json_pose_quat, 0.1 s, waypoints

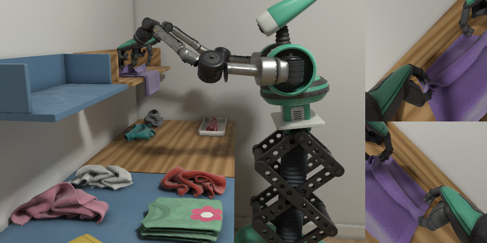R 717 -145 396, 14 5 -99, 95 26 15, 40, tips 15 19 124, 24 74 125, 6 74 125, -10 40 66, -21 39 59. L 720 80 390, 15 -3 -99, -96 25 -15, 20, tips 16 -32 122, 23 -68 124, 6 -67 124, -10 -40 61, -21 -40 55. Base. Camera 243 1557 511, 15 -96 -23, -99 -15 0
{"right": {"position": [0.717, -0.145, 0.396], "rotation": [0.041, 0.606, 0.792, 0.065], "gripper": 0.040, "thumb": [0.015, 0.019, 0.124], "index": [0.024, 0.074, 0.125], "middle": [0.006, 0.074, 0.125], "ring": [-0.010, 0.040, 0.066], "little": [-0.021, 0.039, 0.059]}, "left": {"position": [0.720, 0.080, 0.390], "rotation": [0.051, -0.611, 0.788, -0.059], "gripper": 0.020, "thumb": [0.016, -0.032, 0.122], "index": [0.023, -0.068, 0.124], "middle": [0.006, -0.067, 0.124], "ring": [-0.010, -0.040, 0.061], "little": [-0.021, -0.040, 0.055]}, "base": [0.000, 0.000, 0.000]}

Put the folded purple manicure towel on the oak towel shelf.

{"right": {"position": [0.688, -0.149, 0.432], "rotation": [0.100, 0.598, 0.783, 0.139], "index": [0.024, 0.076, 0.125], "middle": [0.006, 0.075, 0.125], "little": [-0.021, 0.039, 0.060]}, "left": {"position": [0.691, 0.086, 0.425], "rotation": [0.108, -0.604, 0.779, -0.132], "gripper": 0.039, "thumb": [0.015, -0.019, 0.124], "index": [0.023, -0.074, 0.125], "middle": [0.006, -0.074, 0.125], "ring": [-0.010, -0.039, 0.064], "little": [-0.021, -0.039, 0.057]}, "base": [0.001, -0.001, 0.000]}
